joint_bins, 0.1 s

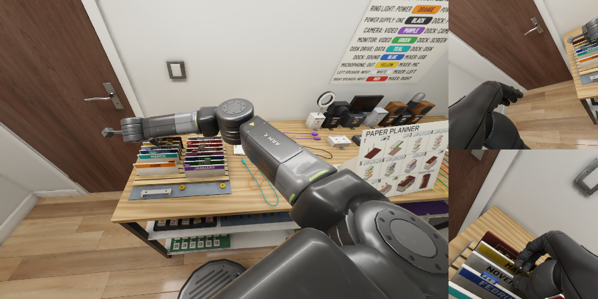R joints 89 6 -100 65 -136 79 -86, 650 -33 126, 17 -8 -98, 89 -41 19, 9, tips 15 35 125, 24 59 125, 6 59 125, -10 40 66, -22 39 60. L joints 32 120 20 117 121 -86 33, 273 342 476, 0 0 -100, -100 0 0, 96, tips 15 12 123, 21 -106 124, 4 -106 125, -13 -107 122, -28 -104 102. Torso joints 308. Base. Head -30 44. Camera 77 -38 581, 60 -36 -71, -50 -87 2

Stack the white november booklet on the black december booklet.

128 128 128 128 128 128 128 24 128 128 128 128 128 128 128 128 128 128 128 128 128 128 128 128 128 128 128 128 128 128 255 128 128 128 128 128 128 128 128 128 128 128 128 128 128 128 128 128 128 128 128 128
